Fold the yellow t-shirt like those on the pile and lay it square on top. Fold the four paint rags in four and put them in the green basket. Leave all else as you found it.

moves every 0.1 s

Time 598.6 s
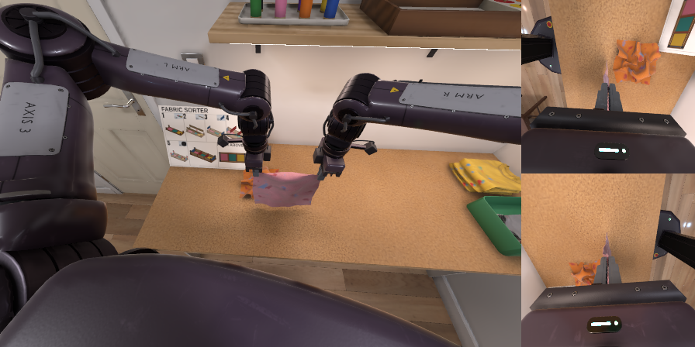C553 R555618337500600500492500400002e601524283 L502618341500600500508500600002e435523323

R500499499
hold
hold
hold
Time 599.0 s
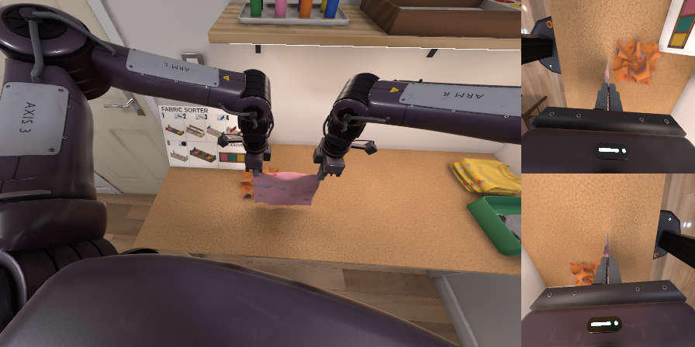C553 R556618337500600500492500400002e601524283 L502618341500600500508500600002e435523323

hold
hold
hold
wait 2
R500501498 L500500498
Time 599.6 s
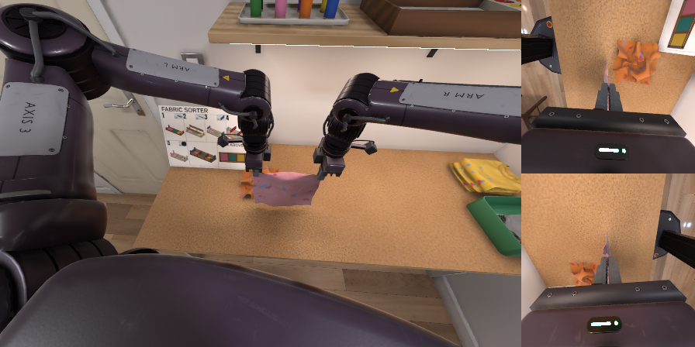C553 R556618337500600500492500400002e601524283 L502618341500600500508500600002e435523323

R500502498 L500502498
R501505498 L499505498
R502507498 L498507498
R502510496 L498510497
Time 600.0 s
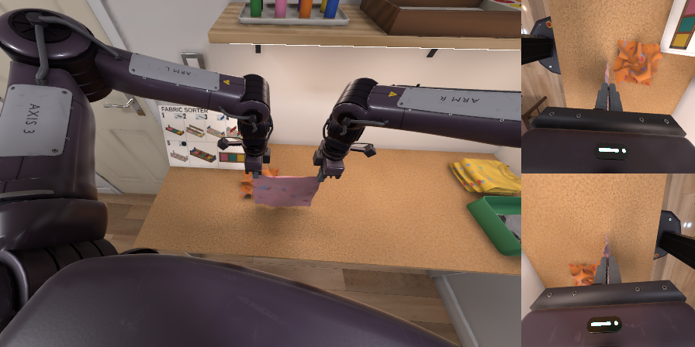C553 R556621336500600500492500400002e602526283 L502621341500600500508500600002e435524324

R501512494 L498512495
R500514492 L498513493
R500514490 L499514490
R500515486 L499515486
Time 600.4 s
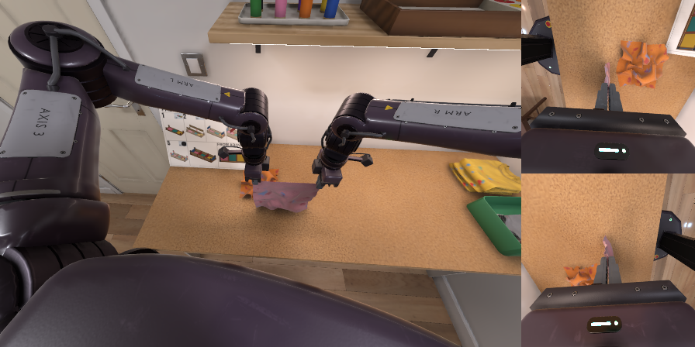C553 R556627333500600500492500400002e603529283 L501628337500600500508500600002e434527324

R499514484 L498515483
R499514480e503504499 L498514480
R499514477 L498514478
R498514477 L498514477
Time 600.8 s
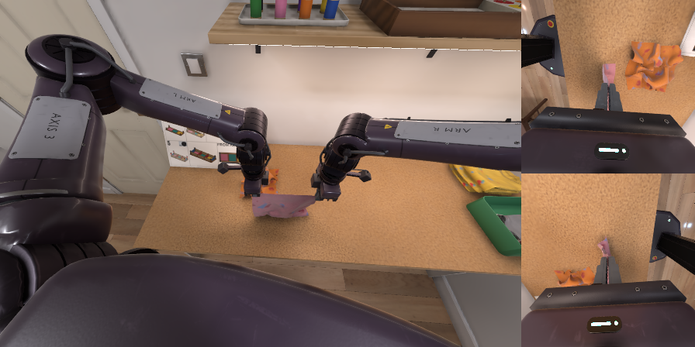C553 R555634324500600500492500400002e606531282 L501634329500600500508500600002e434531326

R499514477 L498514477e503505502
R499514478 L498514478
R499515479 L498514480
R499515481 L498515481
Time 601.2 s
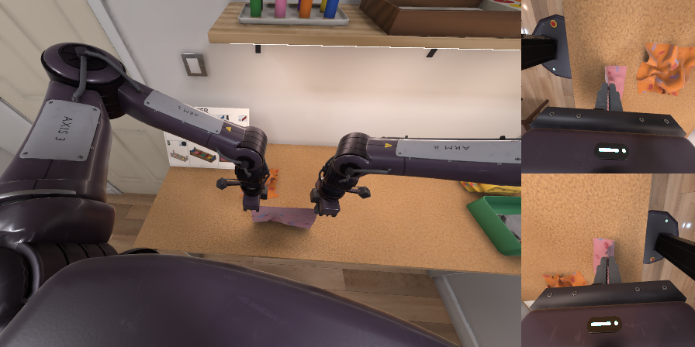C553 R555641316500600500492500400002e609535280 L500641320500600500508500600002e436534327

R499515481 L498515481
R499515481 L498515481
R499515481 L498515481
R499515481 L498515481
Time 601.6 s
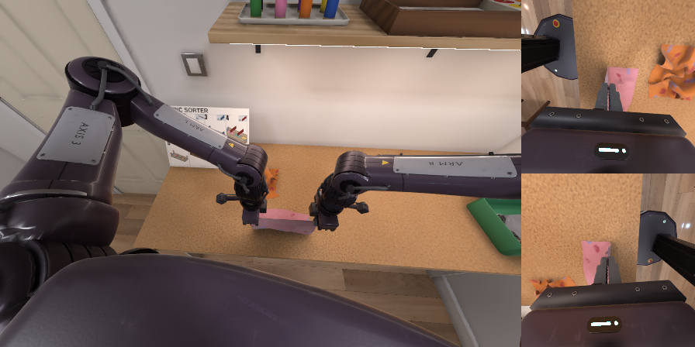C553 R554647308500600500492500400002e611539279 L499647313500600500508500600002e438539328

R499515482e500507501 L498515482
R499514483 L498515483
R499512485 L498513485
R499510487 L498510488
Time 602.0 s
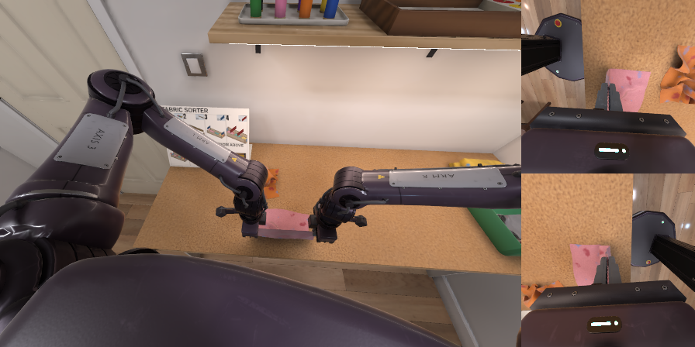C553 R553653301500600500492500400002e611543279 L499654306500600500508500600002e441544329

R499508490 L498508490
R500505493 L499505493
R500503496 L499503495
R500501498
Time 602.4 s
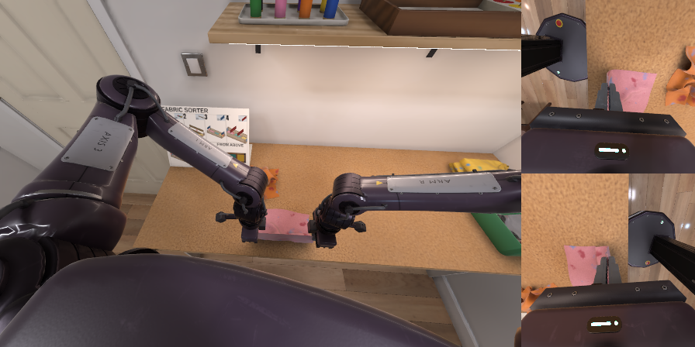C553 R553656298500600500492500400002e611545279 L498657303500600500508500600002e442547329

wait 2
R500499499
R500499497499500499500 L499499498
R500498494 L499498495499500500500
R499497489497500500500 L499497491497500500500e501498501
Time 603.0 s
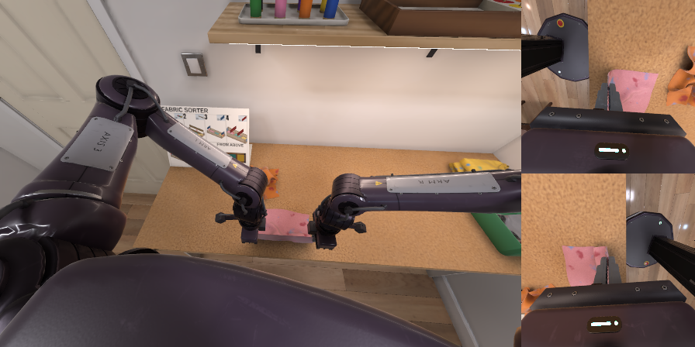C553 R553656297500600499492499400002e611545280 L498656302500600499508501600002e442547329

R499497485495500500500 L499497488495500501500e502497500
R499497484495500500500 L498497487495500501500
R499496484495500501500 L498497487495500500500
R499497488 L499497490496500500500
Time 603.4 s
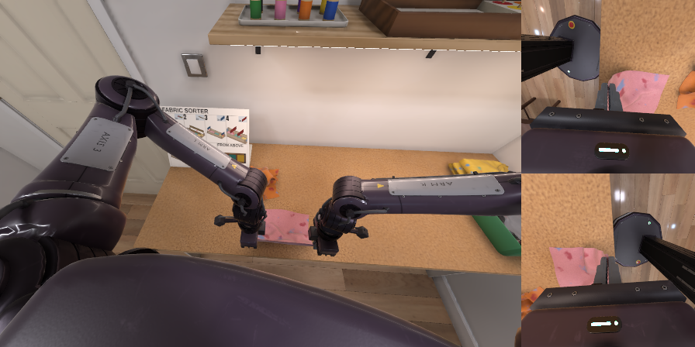C553 R553655290499600491492491401002e612545279 L498656296500600491508509599002e441547329

R500498492498500500500 L499498494
L499499497499500501500
hold
hold
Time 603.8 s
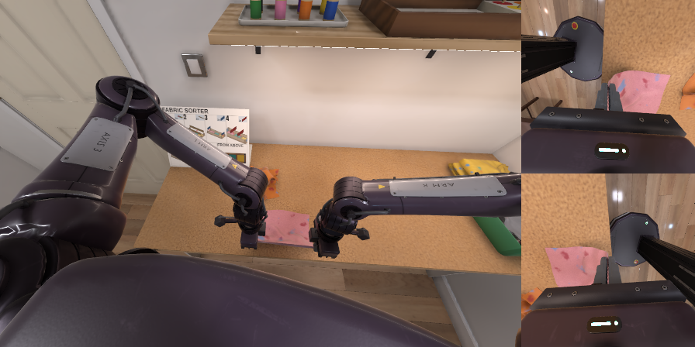C553 R553655289499599490492490401002e612545279 L498655296499599490508510599002e442547329

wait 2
R500499500 L499500500
R500500503 L499500502
R500501506501500499500 L500501506501500500500
R500501509 L500501510
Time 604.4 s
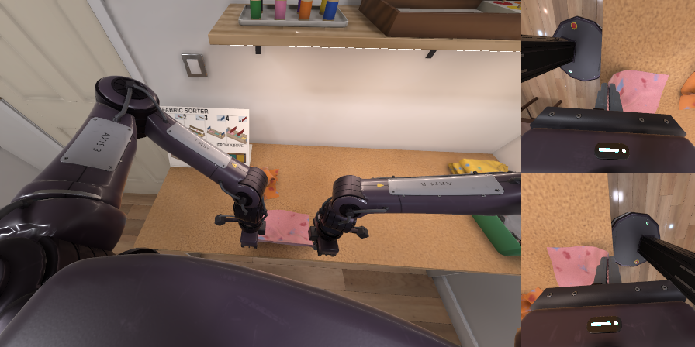C553 R553655291499600491492490401002e612545279 L498656297499600490508510599002e441547329

R500502514502500500500 L500502513502500500500
R501504517502500500500 L501503516502500500500
R501505520502500500500 L502505520502500500500
R501506522 L501506523502500500500
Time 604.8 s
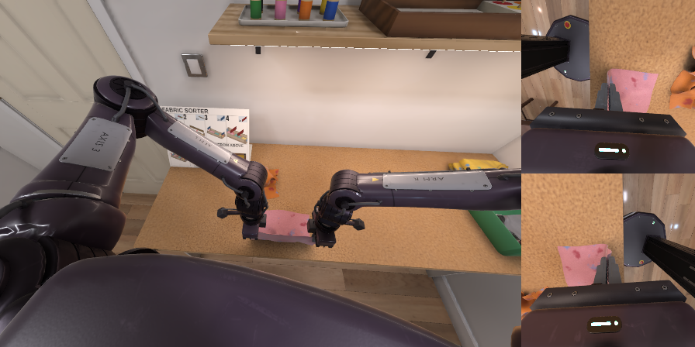C553 R553657299499600493492493401002e610546281 L499657305499600493508507599002e441547329

R502507523501500500500e490502508 L501507524
R501508523502500499500 L501508523501500500500e502501501
R501509522 L501509522502500499500e503502501
R502510520501500500500 L502510520
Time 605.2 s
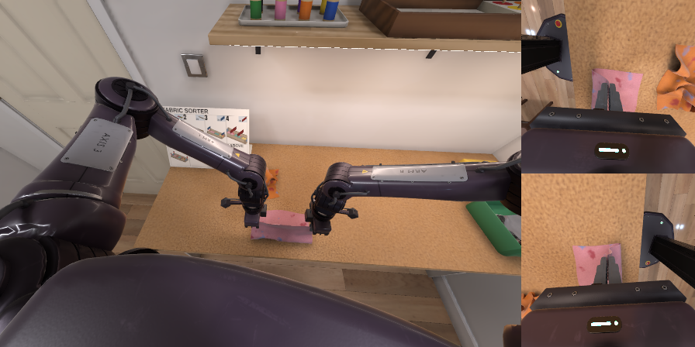C553 R554661309500600495492495400002e606547284 L499661315500600495508505600002e441547329

R502511519 L501511518501500500500
R501512518502500500500 L501512517e498518499
R501513515 L501514515501500500500e499518499
R500513513e493514504 L500513513e505509500
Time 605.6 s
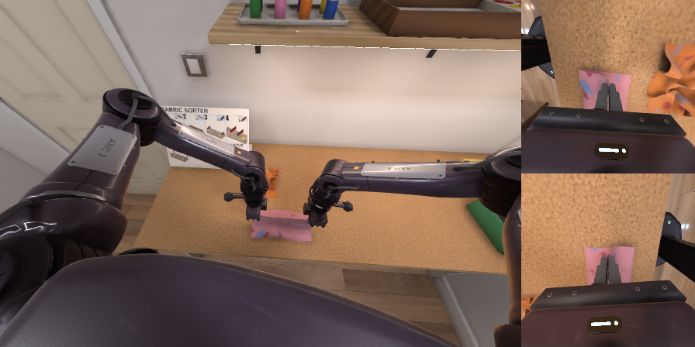C553 R554667317500600496492496400002e602551286 L500667323500600496508504600002e440553329

R501512511e495518502 L500512511501500500500
R501511509e496516501 L501511509
R501511507501500500500e495510502 L501510508
R501511506 L500510507
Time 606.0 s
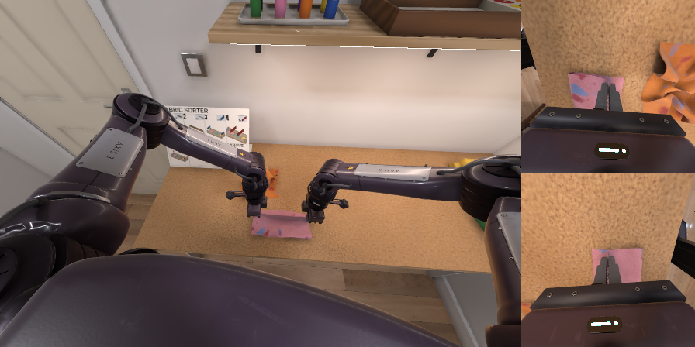C553 R555671321500600496492496400002e601556287 L500671328500600496508504600002e443555329

R501509506 L500509505
R500507504 L500508504e503510499
R500506501 L500507502e499512498
R500504501 L500505501e498511498
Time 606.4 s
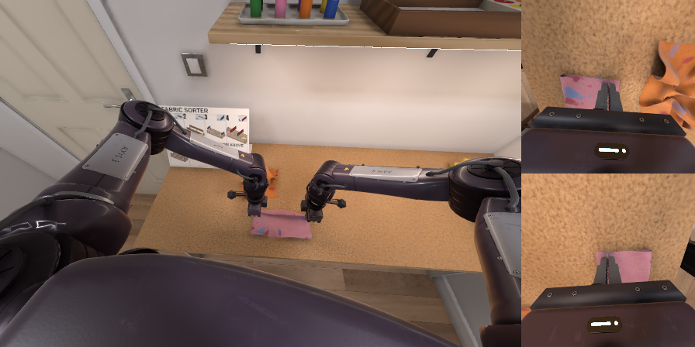C553 R555676324500600497492497400002e598559288 L501676330500600496508504600002e443559328

R500503500
L500501499
hold
hold
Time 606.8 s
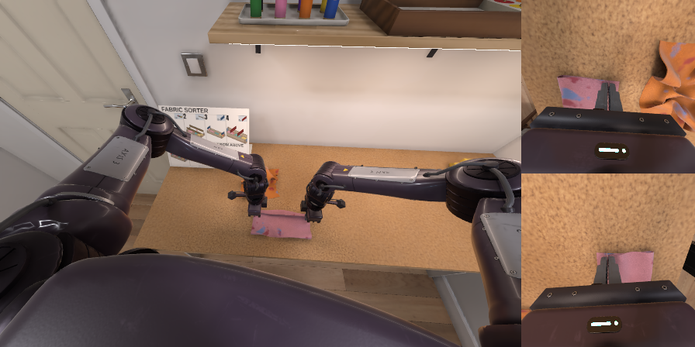C553 R555677324500600497492497400002e598559288 L501677330500600496508503600002e443561328

L499499499
hold
hold
L500499499
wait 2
R500498499500500500510 L500498499500500500510
R500498499500500500505 L500498500500500500505
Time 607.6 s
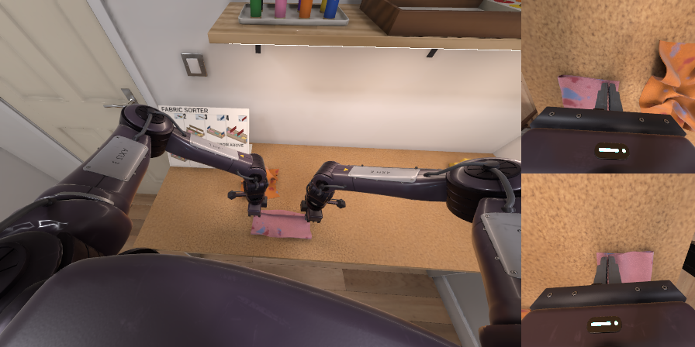C553 R555676324500600497492497400002e598559288 L501677331500600496508504600002e443561328

R500498500500500500516 L499498500501500500516
hold
L500499499500500500500
hold
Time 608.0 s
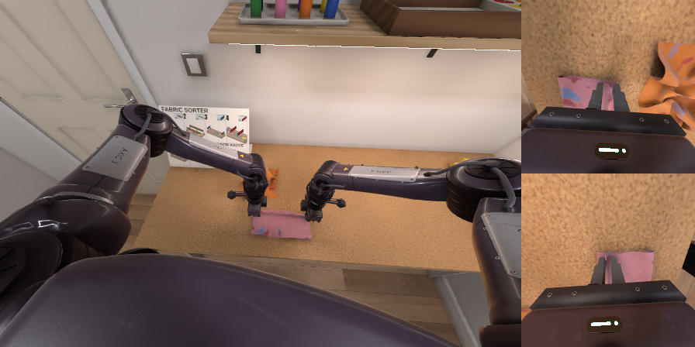C553 R555676325500600497492497400017e598559288 L501676331500600497508503600018e442560328

hold
hold
R500499499500500500518 L500499499500500500518
hold
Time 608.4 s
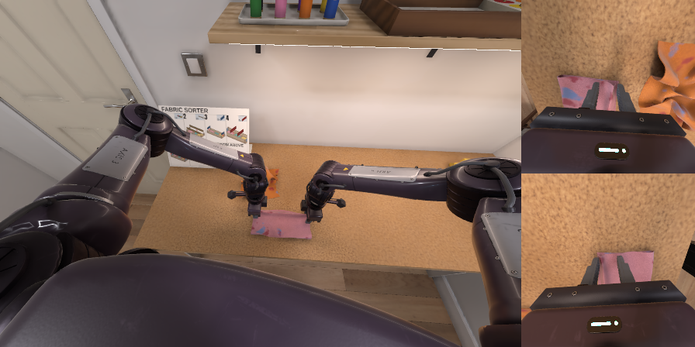C553 R555676325500600497492497400036e598559288 L501676331500600497508503600036e443560328

hold
hold
R500498499 L500498499
R500497498 L500497499
R500495498 L499495498
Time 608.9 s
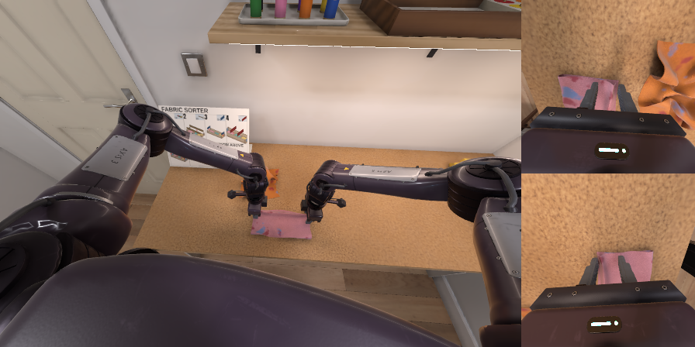C553 R555675324500600497492496400036e598559288 L501676331500600497508503600036e442560328

R500492498 L499492498
R500489498501500500500 L500489498501500500500
R500486497 L500486497
R499485496501500500500 L500485497501500500500
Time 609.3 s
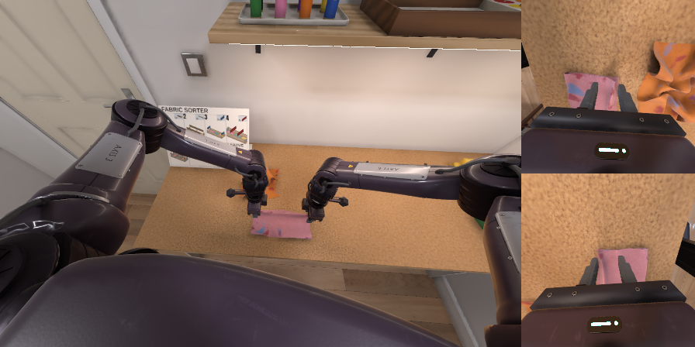C553 R555670324500600498492498400036e600556287 L500671330500600498508502600036e441558328

R500485497 L500485497
R500488497 L500488497
R499492498 L499492498
R500495499 L499495499
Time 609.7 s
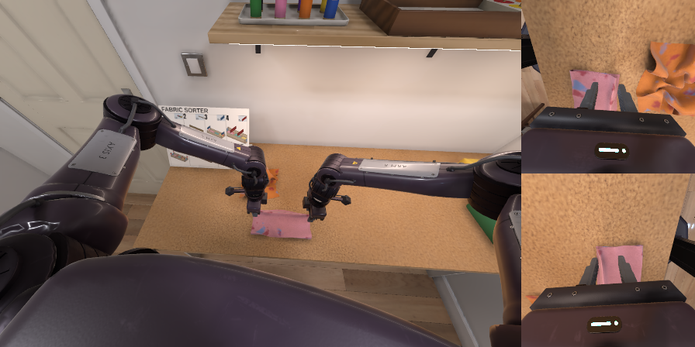C553 R555666323500600498492498400036e602553286 L500666329500600498508502600036e439555328

hold
hold
hold
R498499498501501500500 L500499499501501500500
R496498496501503500500 L500498499501503499500
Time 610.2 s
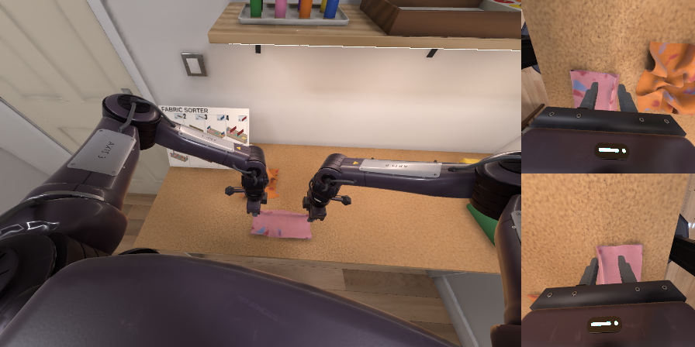C553 R554666323500600499491499400036e603553286 L500666329500600499510501600036e439555328

R493497494501506500500 L499497499500505499500
R490496492501508501500 L498496500500508499500
R485496489501511502500 L498496500500511498500e498494500
R482495487502513502500 L498495499499514497500e497491500
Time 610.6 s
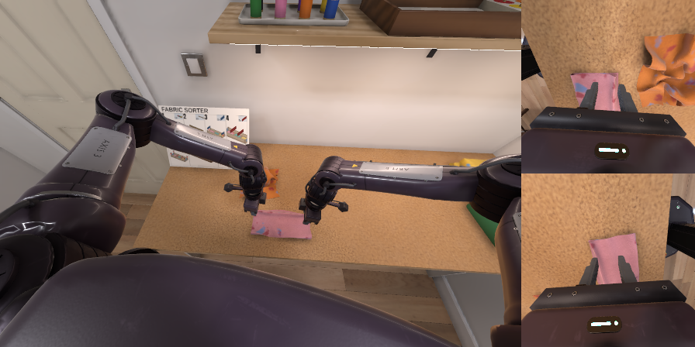C553 R549664319498600501476500403036e603554285 L500664330503600498524501597036e437553328

R479495485503515502500e499505500 L498495500499516497500
R477496485503517503500e497505501 L498496500500517497500
R477497487503517503500 L499496500500518496500
R477497488502517502500 L498497500500518496500
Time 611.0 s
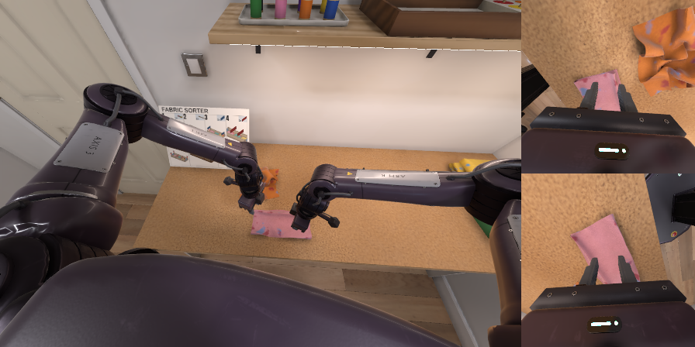C553 R541663314495600506455503411036e603557285 L499663330507600496546500589036e435550328

R477498489502517502500 L498498500500517496500
R477498491503517503500 L499498500500517497500e493503498
R477499492503517503500 L500498499500518497500
R478499494502517502500 L500499499499518497500
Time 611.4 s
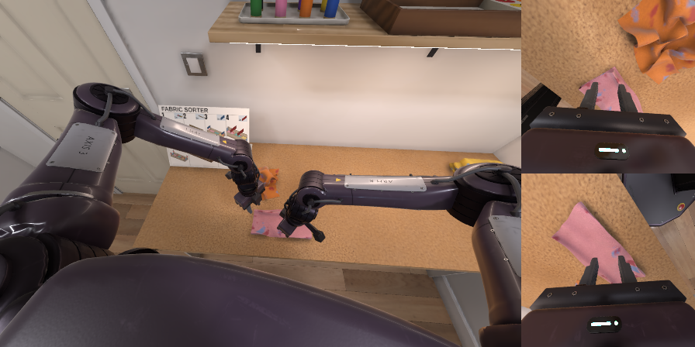C553 R529662310494599511431504428036e600561287 L499662330511599493571497571036e432549327

R478499496502517502500 L500499500499517497500
R478501498503518501500e481509508 L500501499499517498500
R477502498503518501500e477508509 L501502498498517499500
R477503499502518500500e476512508 L501503499498518499500
